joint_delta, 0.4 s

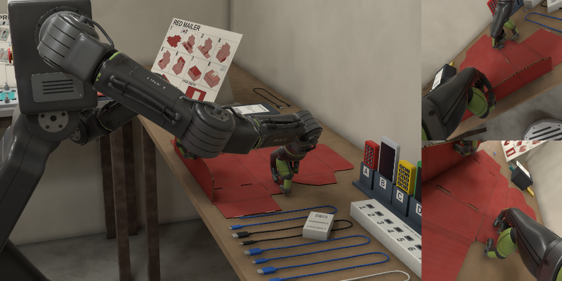R joints 55 30 -67 61 98 -63 -70, 533 -144 801, -1 0 -100, 8 100 0, 17, tips 16 24 105, 17 70 106, 6 44 73, -10 40 65, -21 39 59. L joints 8 -1 -51 118 -23 -99 44, 352 -23 853, 0 0 -100, -100 -1 0, 0, tips 18 -40 105, 19 -54 107, 7 -45 64, -10 -43 57, -22 -42 51. Torso joints 457. Base. Camera -49 -1480 1471, 27 90 -35, 96 -29 -1

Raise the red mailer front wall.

R493485500471500504478505t500496501i499503502m500500501r500500501l500500501 L560546448495557476577501t504479485i505519485m500500500r500500501l500500500 B500500500
